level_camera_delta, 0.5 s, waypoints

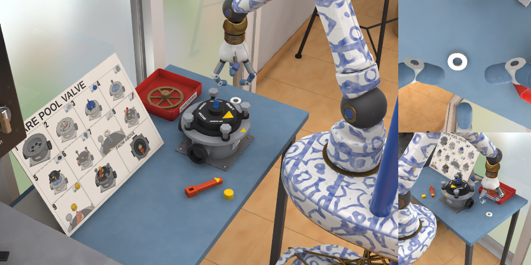R 102 1103 1548, 0 100 0, -87 0 49, 46, tips 0 -30 132, 27 15 133, -27 15 133. Base. Camera 1195, 0 64 76, 100 0 0

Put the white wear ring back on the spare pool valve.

R511545517500394500501t500500500i500500500m500500500 B500500500
